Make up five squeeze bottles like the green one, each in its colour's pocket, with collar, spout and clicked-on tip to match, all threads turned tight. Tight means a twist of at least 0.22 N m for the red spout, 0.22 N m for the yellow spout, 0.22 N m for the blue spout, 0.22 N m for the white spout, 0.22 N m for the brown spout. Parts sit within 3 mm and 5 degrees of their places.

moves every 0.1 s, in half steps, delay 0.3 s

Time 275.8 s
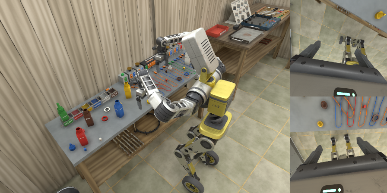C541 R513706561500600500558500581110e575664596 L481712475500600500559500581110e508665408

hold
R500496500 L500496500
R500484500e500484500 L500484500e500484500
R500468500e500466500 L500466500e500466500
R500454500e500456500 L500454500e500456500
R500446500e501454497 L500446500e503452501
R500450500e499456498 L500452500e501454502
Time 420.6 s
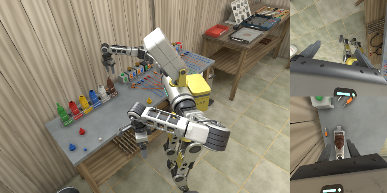C541 R409719583500600500583500444050e479682584 L480687376500600500482500598110e547640350

R555514559500466500500
R555516559500466500500
R553520560500468500500
R546524550499474498500
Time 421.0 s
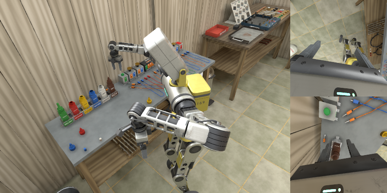C541 R421722596500600500595500468050e492682590 L480687376500600500482500598110e547640350

R535528538499482498500
R519526522500490500500
R508520510
R501510502
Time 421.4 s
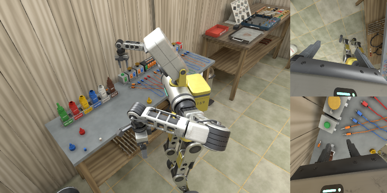C541 R433727609500600500600500492050e503680593 L480687376500600500482500598110e547640350

hold
hold
B499500499
B491500491
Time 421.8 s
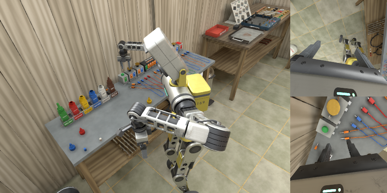C541 R435731611500600500600500495050e505680594 L480687376500600500482500598110e547640350

B476500477
R505498502 L504498503 B461501463
R511498503 B451502454
B448503451
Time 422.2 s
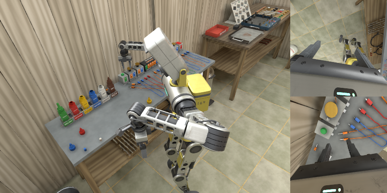C541 R442731614501600500600499492050e513680595 L481688379500600500485500599110e547640350

B453502456
B465501467
B482500482
R492502498 L495502498
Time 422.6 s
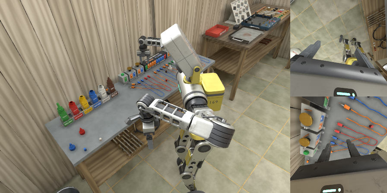C541 R486730629500600500598500478050e552680600 L491687390500600500499500600110e552640353

hold
R496500500
hold
hold
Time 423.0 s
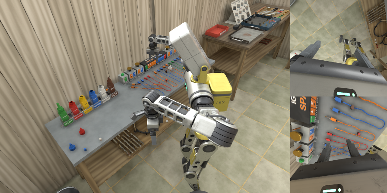C541 R495731631500600500597500475050e561680601 L493687393500600500502500600110e553640353

hold
R500498500500500500508
R510490506
R522484515500498500500
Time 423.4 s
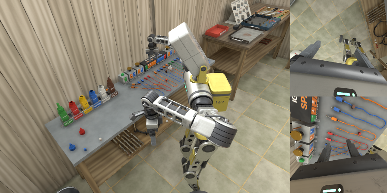C541 R495731632500600500597500475050e560680601 L493687393500600500502500600110e553640353

R546500534500492500500
R570522548500484500500
R581540556500478500500
R581548556500474500500
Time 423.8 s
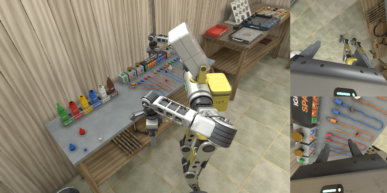C541 R498729634500600500597500476058e561680601 L493687393500600500502500600110e553640353

R578552555500474500500
R576554556500472500500
R575558553500472500500
R570558548500476500500
